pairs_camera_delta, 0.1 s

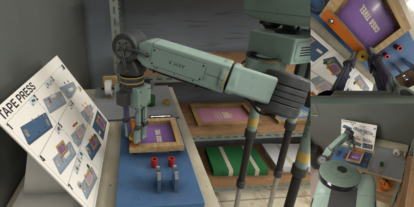R -60 83 709, 0 91 41, 81 24 -54, 30. Base. Camera 1311, 0 -91 -42

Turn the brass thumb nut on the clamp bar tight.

position x=-1 y=+0 z=+0 rotation rx=+0.1 ry=+0.5 rz=+0.2 grip=-10 | base forward=+0 left=+0 turn_left=+0.0
